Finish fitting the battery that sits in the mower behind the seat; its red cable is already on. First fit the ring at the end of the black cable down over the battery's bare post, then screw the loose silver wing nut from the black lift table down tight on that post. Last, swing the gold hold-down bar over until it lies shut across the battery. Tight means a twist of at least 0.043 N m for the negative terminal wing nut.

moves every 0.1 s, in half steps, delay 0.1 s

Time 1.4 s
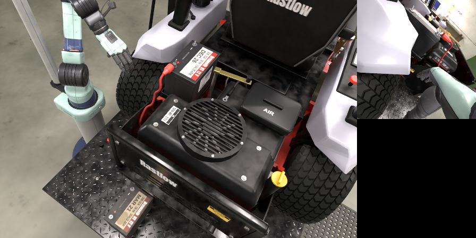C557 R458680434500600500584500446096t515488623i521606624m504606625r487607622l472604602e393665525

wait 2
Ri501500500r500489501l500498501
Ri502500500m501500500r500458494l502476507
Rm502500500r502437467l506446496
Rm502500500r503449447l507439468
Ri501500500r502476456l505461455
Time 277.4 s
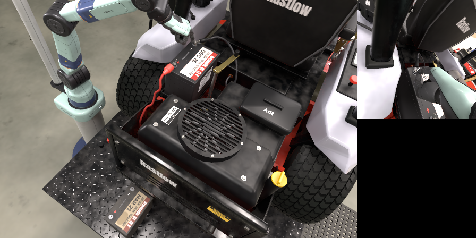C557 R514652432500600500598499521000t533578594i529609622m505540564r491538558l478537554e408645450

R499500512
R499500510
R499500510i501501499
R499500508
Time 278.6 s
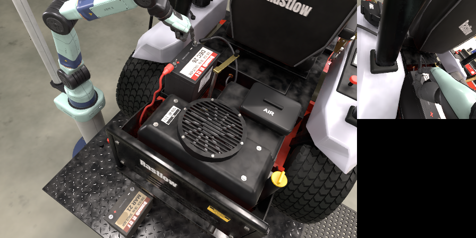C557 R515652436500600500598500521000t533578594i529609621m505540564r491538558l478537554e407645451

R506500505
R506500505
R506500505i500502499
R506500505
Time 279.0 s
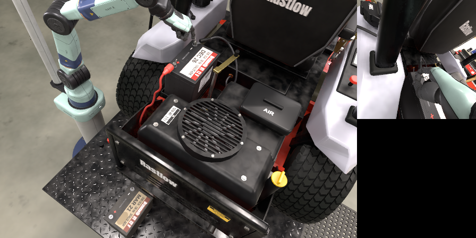C557 R515652437500600500598499521000t533578594i529608622m505540564r491538558l478537554e408645450

R508500505i500504499
R508502503i501504499
R508502503i501505498
R498502500i502506498
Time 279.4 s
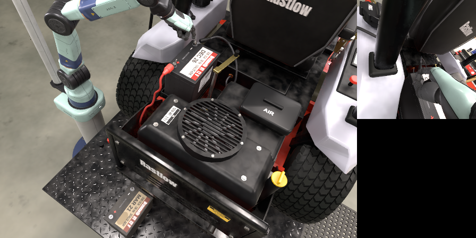C557 R516651437501600500598499521000t533578594i528606623m505540564r491538558l478537554e409645450

Ri502507497
Ri502508497
Ri501506497
hold
hold
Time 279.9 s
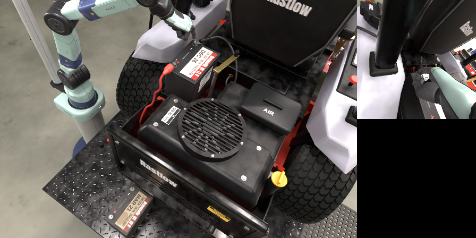C557 R516652437500600500598500521000t533578594i529609621m505540564r491538558l478537554e408645450

R502500500i501506498
R504500500498500502500
R506500499
hold
R506500501i500506497
R500500500
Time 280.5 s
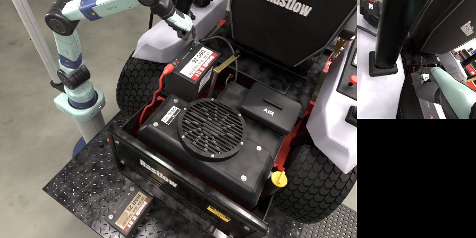C557 R516652437500600499598500521000t533578594i530609622m505540564r491538558l478537554e409645450

hold
hold
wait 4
R504500498
Ri499505498
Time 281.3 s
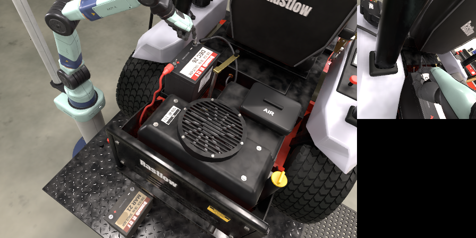C557 R516652437499600499598501521000t533578594i529610621m505540564r491538558l478537554e409645450

hold
R504500498i499506498
hold
hold
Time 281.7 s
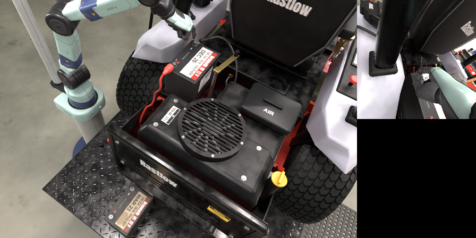C557 R516652437500600499598501521000t533578594i529609622m505540564r491538558l478537554e409646450

R504502498
hold
Ri498506497
hold
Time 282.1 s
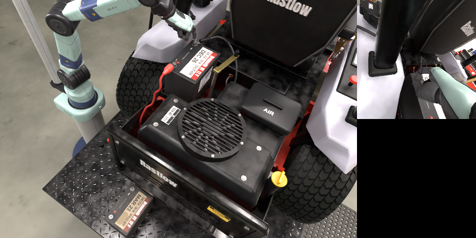C557 R516652437500600499598500522000t533578594i529609622m505540564r491538558l478537554e409646450

R500500498i498507497
R496500498502502500500
R488496495
R487480491
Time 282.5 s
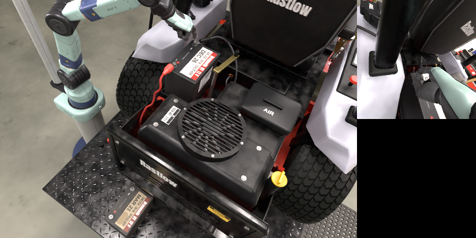C557 R516652437500600500598500521000t533578594i529612620m505540564r491538558l478537554e409645450

R489464485500502498500i499504499
R518462482503504494500i500501500
R550470478507504491500i501495502
R578486477509506489500
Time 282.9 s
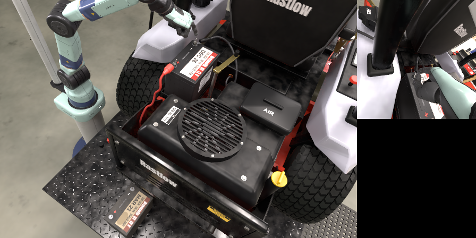C557 R518646434503600502598497520000t533578594i528615620m505540564r491538558l478537554e413647447

R591500476509506487500i501495502
R597506477509508485500
R597510475509508485500
R597510475509508485500
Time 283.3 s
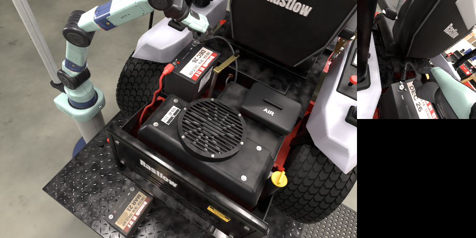C557 R535646430511599507598488515000t533578594i529610622m505540564r491538558l478537554e428653441

R595510471510506483500
R592512460508506479500
R585516450506504474500
R578520441505502472500
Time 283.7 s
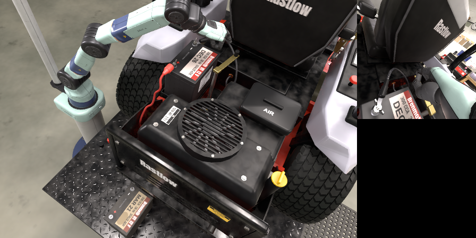C557 R551648424523597512596476511000t533578594i529610622m505540564r491538558l478537554e440661437

R570524440504502476500
R548536456501500488500
R526544480500500504500
R497532508499500512500
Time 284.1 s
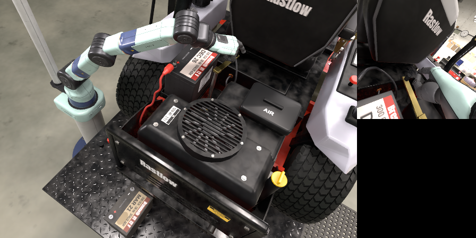C557 R561654416531594513594468510000t533578594i529610622m505540564r491538558l478537554e445666432

R479514528498500518500
R460496543496500520500
R451490548496498524500
R441486547496498524500i500501499
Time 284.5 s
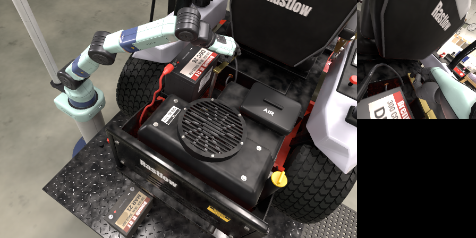C557 R555655422519597511597479511000t533578594i529610622m505540564r491538558l478537554e444664436

R438486543498498524500
R431486534498500524500i500500499
R430488524496500524500
R424490515496500520500i500499500
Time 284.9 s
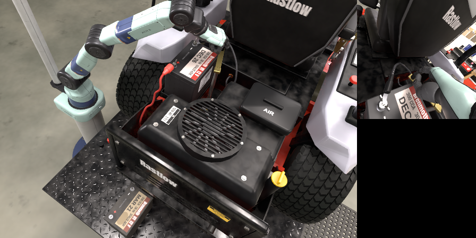C557 R543653428506599510599493511000t533578594i529610621m505540564r491538558l478537554e440660439

R423494507499498514500i500499501
R420496497i500498501
R421500489
R424500479i501499501
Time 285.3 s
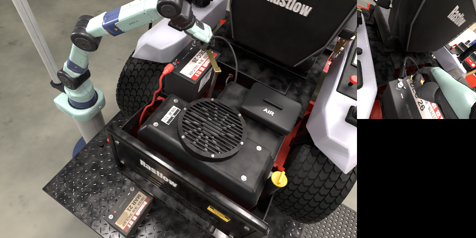C557 R529652428500600509599499512000t533578594i528609621m505540564r491538558l478537554e426652441

R428500469
R439500466
R451500467
R466500475i500501500
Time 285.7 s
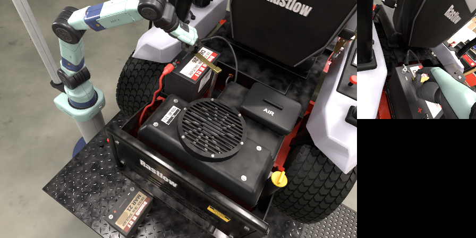C557 R518652423500600509599499512000t533578594i530609622m505540564r491538558l478537554e414648443

R478500480
R485500487i499500499
R487500487
R491500489
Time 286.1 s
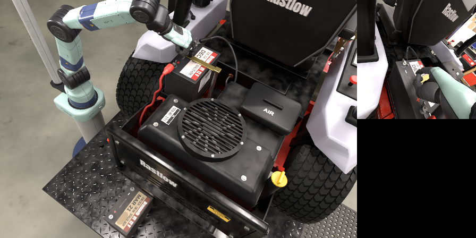C557 R514652420500600509599499512000t533578594i529609621m505540564r491538558l478537554e412647443

R491500489
R493500491
R493500491i500499501
R495500491
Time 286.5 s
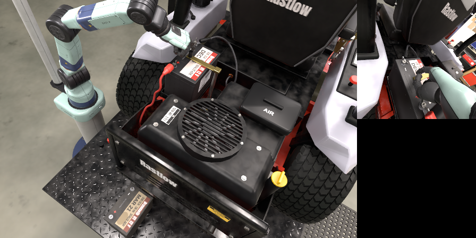C557 R513652418499600509599499513000t533578594i530612620m505540564r491538558l478537554e411647443

Ri499498501
Ri497496502
hold
Ri496494503
R500498500
R509486509i496494502
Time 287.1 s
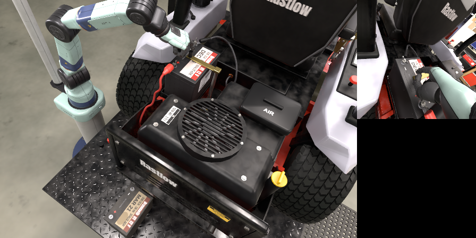C557 R513652418499600509599499513000t533578594i531613620m505540564r491538558l478537554e411647443

R516470520i495493502
R509442515
R491422507500502498500i499499500
R459422490501502494500i502503499
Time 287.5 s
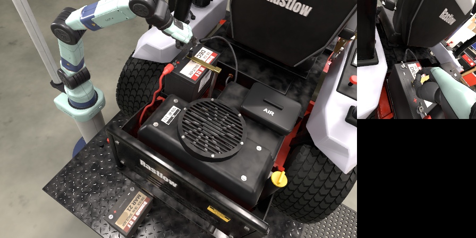C557 R514643420500600509599499512000t533578594i526606622m505540564r491538558l478537554e418650441

R432434480501500492500
R410446472501500490500i502503499
R406452471501500490500
R404456473501500488500
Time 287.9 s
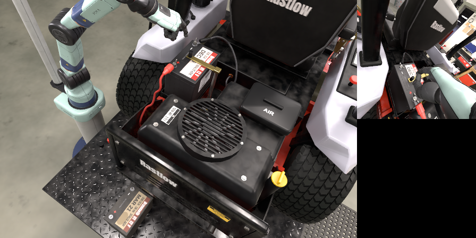C557 R501632416506599509599493512000t533578594i528610621m505540564r491538558l478537554e411648442

R406458471503500490500
R414462474503500490500
R428468477501500492500
R453480488
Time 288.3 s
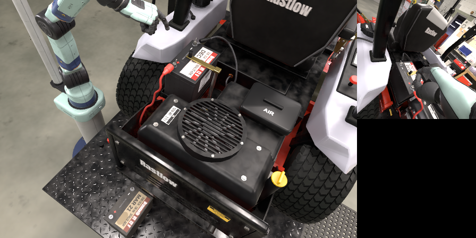C557 R486625412512599511598487512000t533578594i529610621m505540564r491538558l478537554e402645445

R478490494500500498500
hold
hold
hold
